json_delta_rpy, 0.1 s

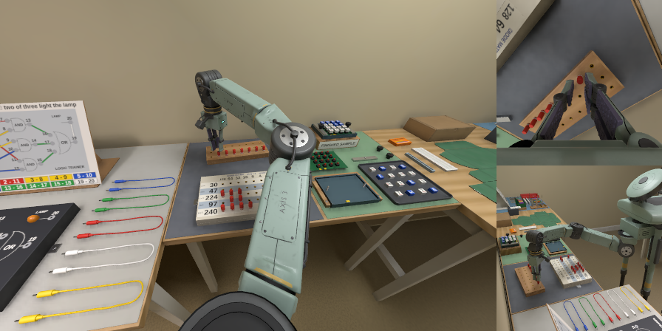R 840 30 78, 0 0 -100, 66 75 0, 19. Base. Head -8 40. Camera 240 -12 461, 76 -11 -64, -14 -99 0

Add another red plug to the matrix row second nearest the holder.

{"arm": {"position": {"x": 0.0, "y": 0.0, "z": -5.0}}}
